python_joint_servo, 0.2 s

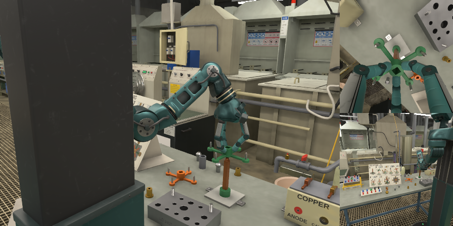R joints 113 46 82 -27 -96 -146, -181 -485 179, 0 0 -100, 93 38 0, 25, tips 0 -21 151, 18 10 152, -18 10 151. Torso joints 718. Base. Camera -565 269 491, 62 -75 -24, -77 -64 1
arm.servo_j([1.974, 0.795, 1.430, -0.471, -1.675, -2.543])
arm.gripper.move(0.025)
arm.move_thumb(0.000, -0.021, 0.151)
arm.move_index(0.018, 0.010, 0.152)
arm.move_middle(-0.018, 0.010, 0.151)
torso.move(0.718)
base.move(0.000, 0.000, 0.000)

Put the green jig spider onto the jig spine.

arm.servo_j([1.974, 0.777, 1.420, -0.470, -1.650, -2.530])
arm.gripper.move(0.010)
arm.move_thumb(0.000, -0.003, 0.142)
arm.move_index(-0.006, -0.004, 0.137)
arm.move_middle(0.006, -0.003, 0.137)
